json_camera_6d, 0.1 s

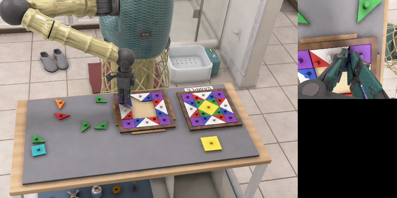R -116 -8 1769, -6 72 69, 21 -66 72, 12. Base. Camera 2124, 6 -73 -68
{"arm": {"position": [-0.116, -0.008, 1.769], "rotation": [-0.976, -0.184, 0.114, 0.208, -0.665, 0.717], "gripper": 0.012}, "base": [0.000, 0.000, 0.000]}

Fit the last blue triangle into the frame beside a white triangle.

{"arm": {"position": [-0.116, -0.003, 1.773], "rotation": [-0.977, -0.183, 0.112, 0.207, -0.665, 0.717], "gripper": 0.000}, "base": [0.000, 0.000, 0.000]}
